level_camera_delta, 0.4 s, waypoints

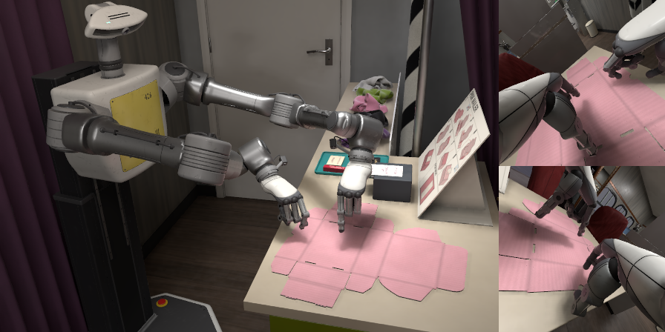R 80 706 1136, 14 97 -21, 52 -26 -82, 30, tips 15 19 122, 16 83 123, 7 47 80, -11 43 71. L 216 669 1110, -1 100 0, 41 1 91, 71, tips 9 8 134, 16 -111 135, 7 -47 80, -11 -43 71. Base. Camera 1581, -3 41 91, 100 7 0

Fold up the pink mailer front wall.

R500500500500500500501t500500500i500500500m500500501r499500500 L497524491500502499500t500500500i500500500m500500500r499500500 B500500500
